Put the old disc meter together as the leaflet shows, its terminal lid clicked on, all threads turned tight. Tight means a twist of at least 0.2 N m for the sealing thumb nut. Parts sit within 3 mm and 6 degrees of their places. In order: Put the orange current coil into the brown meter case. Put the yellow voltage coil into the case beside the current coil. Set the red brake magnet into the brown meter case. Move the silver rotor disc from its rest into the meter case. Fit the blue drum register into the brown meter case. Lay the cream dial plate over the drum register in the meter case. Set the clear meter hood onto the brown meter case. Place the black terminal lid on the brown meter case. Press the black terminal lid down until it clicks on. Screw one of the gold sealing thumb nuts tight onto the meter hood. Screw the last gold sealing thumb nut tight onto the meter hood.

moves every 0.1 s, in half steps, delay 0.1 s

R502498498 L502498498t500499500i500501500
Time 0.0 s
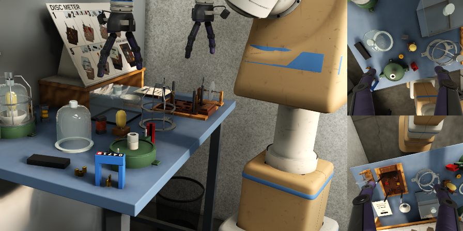C517 R528536553500600500440500420126t500426646i500574647e577447571 L471543501500600500560500580126t500575646i500426647e482454449

L501500490t500488500i500512500
L501506476t500488500i500512500
L498512456t500490500i500511500
L497520434t500493500i500511500
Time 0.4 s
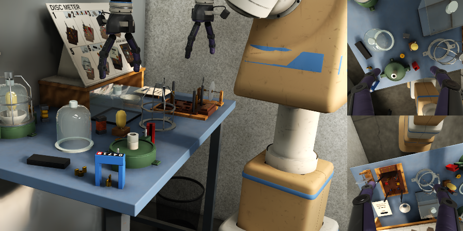C517 R528536553500600500440500420126t500426646i500574647e577447571 L471544498500600500560500580109t500563646i500437647e481454447

L494528414t500494500i500511500
L491534400t500495500i500511500
L491534402t500494500i500511500
L493530412t500493500i500511500
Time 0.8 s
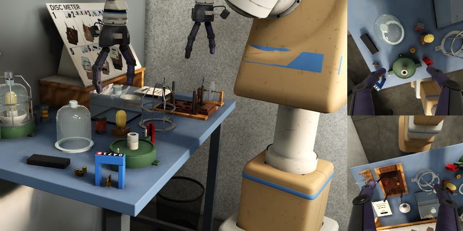C517 R528536553500600500440500420126t500426646i500574647e577447571 L469550481500600500560500580089t500556647i500450647e474455433

L497520434t500492500i500511500e481524445
L498514452t500492500i500512500e486522459
L499508472t500492500i500512500e491516478
Lt500492500i500506500
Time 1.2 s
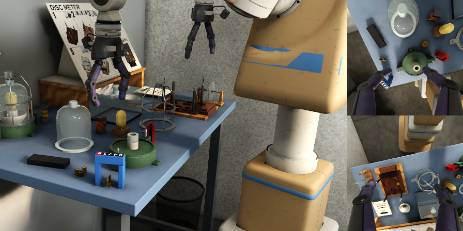C517 R528536553500600500440500420126t500426646i500574647e577447571 L467555468500600500560500580065t500546647i500464647e470460420

Lt500493500i500506500
Lt500489500
Lt500499499i500503499
L504496500t500495499i500509498
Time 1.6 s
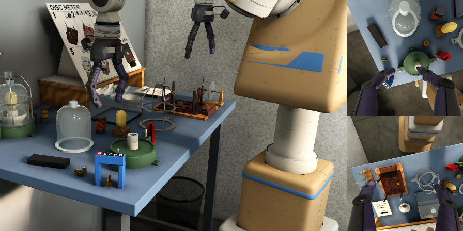C517 R528536553500600500440500420126t500426646i500574647e577447571 L467555468500600500560500580047t500534646i500471647e470460419

Lt500495500i500501500 B501500499
Lt500494499i500506499 B505498491
Lt500496500i500497501 B512494476
B519489460
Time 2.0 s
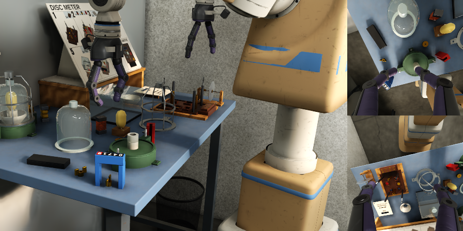C517 R529536556500600500438500421126t500426646i500574647e579447573 L466555472500600500562500579037t500529645i500476646e467460425

B526485446
Li500498500 B532482435
B535480429
B536478425
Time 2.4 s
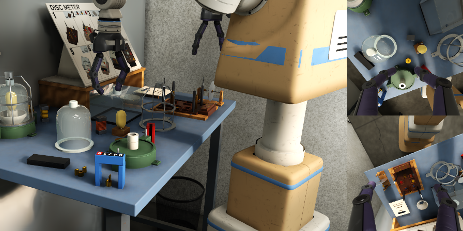C517 R540536578500600500426500433126t500426646i500574647e592447585 L464555506500600500574500567040t500528646i500472647e457460458

B535479426
B532481434
B528484442
B522488455
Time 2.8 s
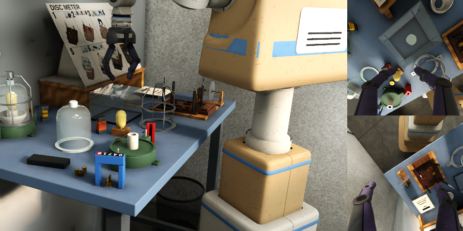C517 R555536597500600500415500447126t500426646i500574647e606447594 L467555540500600500585500553040t500528646i500472647e452460489

B515492471
B507496486
hold
hold
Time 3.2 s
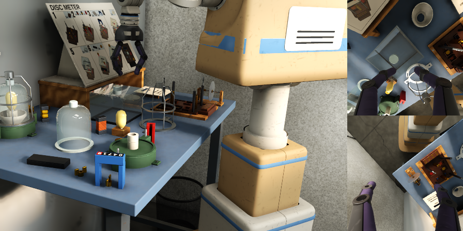C517 R562536604500600500411500454126t500426646i500574647e615447598 L471555553500600500589500546040t500528646i500472647e451460508

hold
hold
hold
R504498500
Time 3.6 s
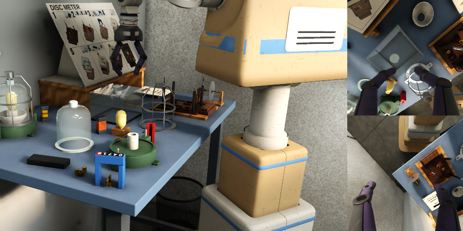C517 R562536604500600500411500454126t500426646i500574647e614447598 L470555553500600500589500546040t500528646i500472647e451460508

hold
hold
hold
hold
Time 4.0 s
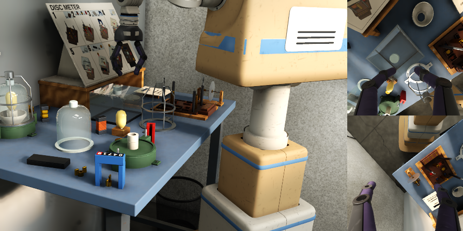C517 R562536604500600500411500454126t500426646i500574647e614447598 L470555553500600500589500546040t500528646i500472647e451460508

L497500484500498500500
L490502466500494500500
L481506443500488500500
L474508423500484500500
L467512406500482500500
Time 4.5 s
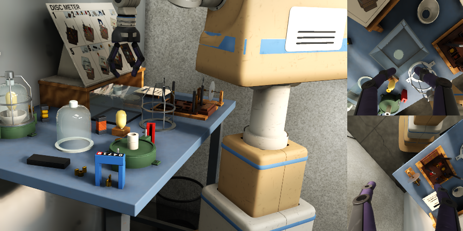C517 R562536604500600500411500454126t500426646i500574647e614447598 L468556547500600500586500550040t500528646i500472647e448461503

L460514394500480500500
L458514388500478502500
L462518392500478500500
L474532415498484500500
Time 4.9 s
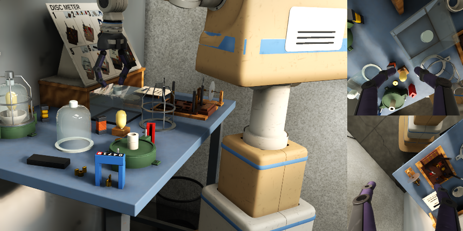C517 R562536604500600500411500454126t500426646i500574647e614447598 L460559526500600501579499562040t500528646i500472647e441467481

L481544439498488500500
L490544468
L497534490e496526500
L502518500e496516506
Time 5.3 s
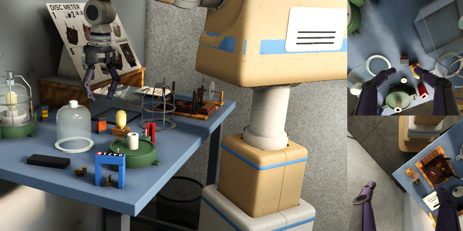C517 R562536604500600500411500454126t500426646i500574647e614447598 L455567513501600500573499569040t500528646i500472647e439475468

L504504500500500502500
hold
hold
hold
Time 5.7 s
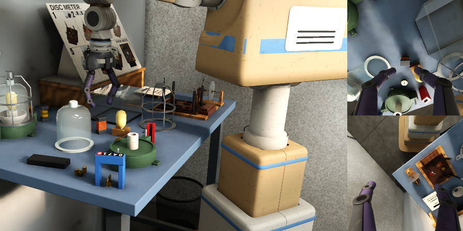C517 R562536604500600500411500454126t500426646i500574647e614447599 L455570513500600500573500569040t500528646i500472647e439477468

hold
L502494500
L504494500
hold
hold
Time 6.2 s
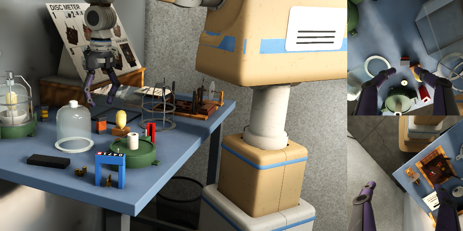C517 R562536604500600500411500454126t500426646i500574647e614447598 L455570513500600500573500569040t500528646i500472647e439477468

hold
L502510500500504500500
L502524500500506500500e499522510
L502536498500506500500
L502540498500504500500
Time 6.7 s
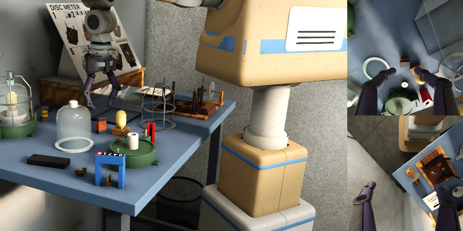C517 R562536604500600500411500454126t500426646i500574647e614447598 L455573513500600500575500567040t500528646i500472647e438478469

L502534500e496522508
L502528500
L502516498
hold
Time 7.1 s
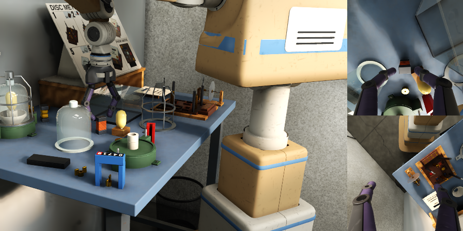C517 R562536604500600500411500454126t500426646i500574647e614447598 L455581514500600500575500566040t500528646i500472647e438483471

hold
Lt500494500i500506500
Lt500499500i500502500
Lt500495499i500509498
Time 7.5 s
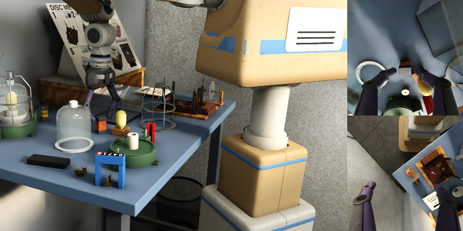C517 R562536604500600500411500454126t500426646i500574647e614447598 L455581513500600500575500566034t500525646i500474647e438484471

Lt500495500i500505500
Lt500496500
Lt500497501i500498501
Lt500498499i500504498
Lt500493497i500512496
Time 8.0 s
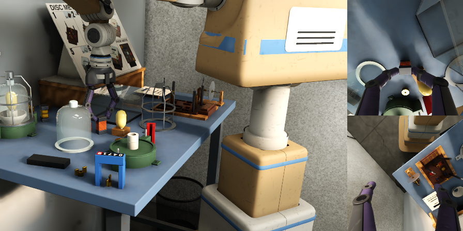C517 R562536604500600500411500454126t500426646i500574647e614447598 L455581513500600500575500566027t500522646i500479647e438484471

Lt500489495i500519493
Lt500488496
hold
Li500517494
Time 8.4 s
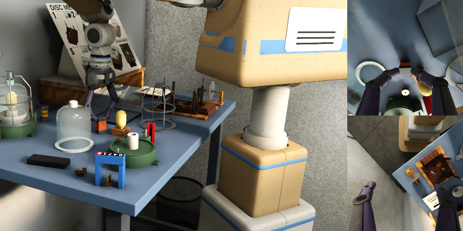C517 R562536604500600500411500454126t500426646i500574647e614447598 L455581513500600500575500566023t500520645i500481646e438484471

hold
hold
L504478500
L504458500
L506428502
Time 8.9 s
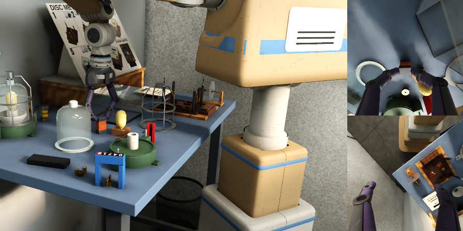C517 R562536604500600500411500454126t500426646i500574647e614447598 L455580513500600500575500566023t500520645i500481646e438483471

L512404507
L523388519500496500500e507448516
L538384530498494500500e510422538
L554392545498490500500e517408561
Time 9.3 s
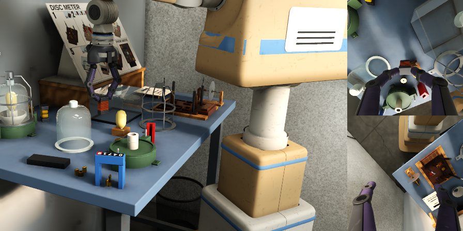C517 R562536604500600500411500454126t500426646i500574647e614447598 L457563515500600501575499566023t500520645i500481646e439477469

L569412559498486500500e528406581
L582432570498484498500e539412596
L590450577498482498500e548428608
L596470583500482498500e552452615
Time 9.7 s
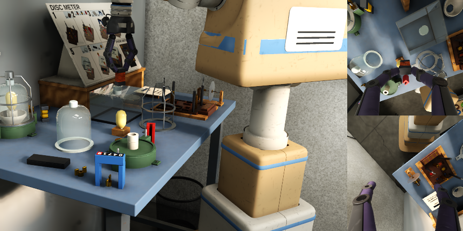C517 R562536604500600500411500454126t500426646i500574647e614447598 L470545527500600500569500573023t500520645i500481646e444458483

L599484585500482498500e558470615
L599490585500480498500e564482613
L599492585502480498500e571490604
L599494585502480498500
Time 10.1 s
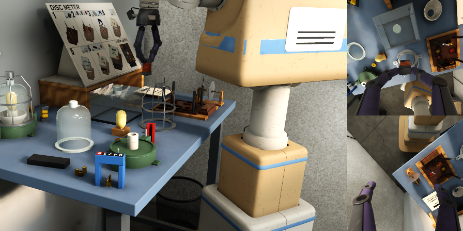C517 R562536604500600500411500454126t500426646i500574647e614447598 L488541544500600499558501581023t500520645i500481646e456450507

L601500585502482498500
L598516583502482500500
L590536577502482500500
L576564566502484498500
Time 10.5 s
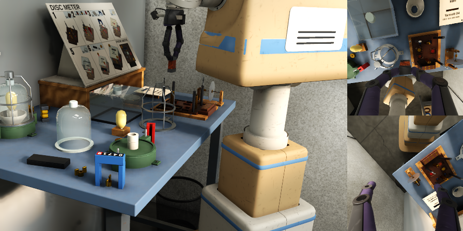C517 R562536604500600500411500454126t500426646i500574647e614447598 L508542561500600499547501588023t500520645i500481646e473451526

L557588551502488498500
L536598532
L519596517504496500500
L506574506
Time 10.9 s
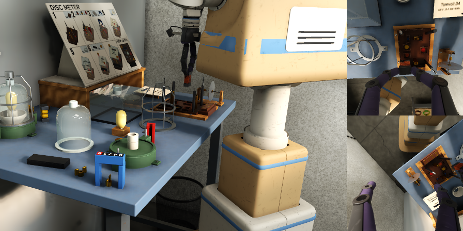C517 R562536604500600500411500454126t500426646i500574647e614447598 L521558573501600498539501592023t500520645i500481646e485463539

L500548500
L496522496
hold
hold
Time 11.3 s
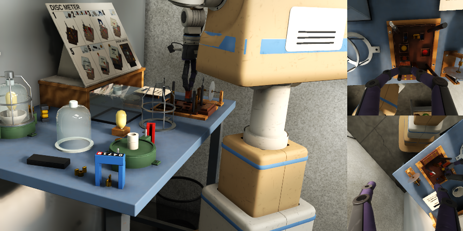C517 R562536604500600500411500454126t500426646i500574647e614447598 L522570574501600500538500592023t500520645i500481646e487472542

L500498498
hold
L498508498
L494516498
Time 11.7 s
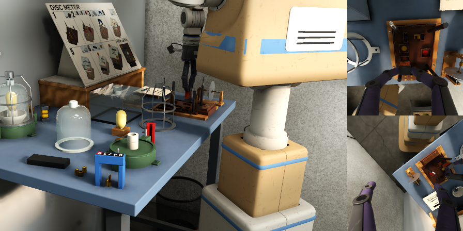C517 R562536604500600500411500454126t500426646i500574647e614447598 L522570574501600500538500592023t500520645i500481646e487472542

L494522498
L496520498
L500514496
L502506496
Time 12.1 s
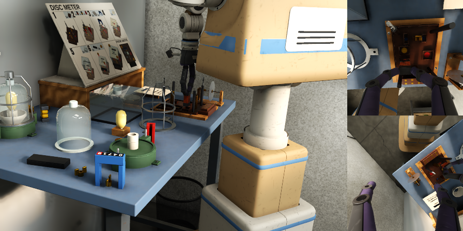C517 R562536604500600500411500454126t500426646i500574647e614447598 L521575574501600500538500592023t500520645i500481646e486475543

L502502496
L502504496
L502506496
L500508498
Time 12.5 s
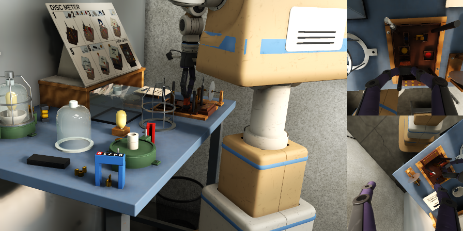C517 R562536604500600500411500454126t500426646i500574647e614447598 L521576574501600500538500592023t500520645i500481646e487476543

hold
L500500498
hold
hold
hold
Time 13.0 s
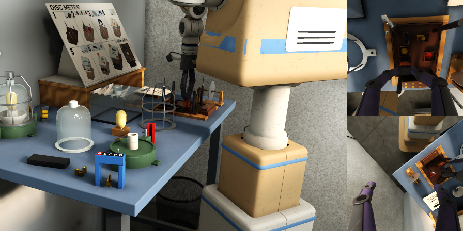C517 R562536604500600500411500454126t500426646i500574647e614447598 L521578574501600500538499592023t500520645i500481646e487478543

hold
L500498496
L498498494
hold
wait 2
